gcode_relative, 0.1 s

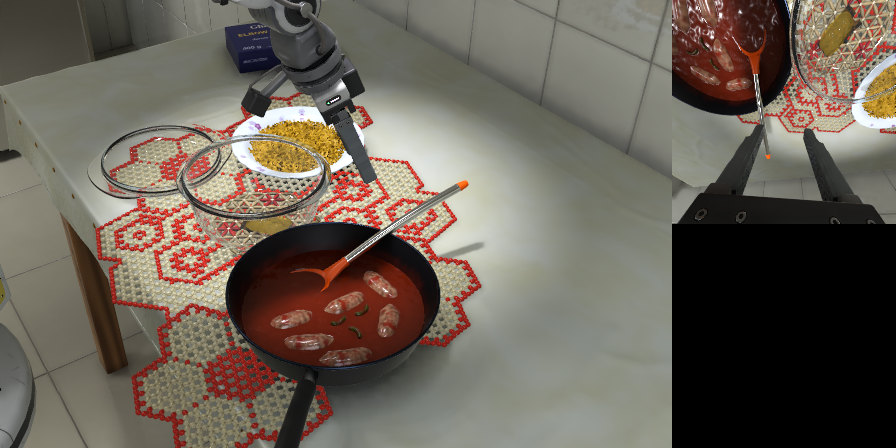R 476 393 162, 32 21 -92, -47 88 3, 55. Camera 601 -445 718, -14 77 -62, 98 18 0

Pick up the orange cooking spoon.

G91 G1 X14.9 Y-3.3 Z-5.1 A0.7 B-1.9 C2.1 S55.0
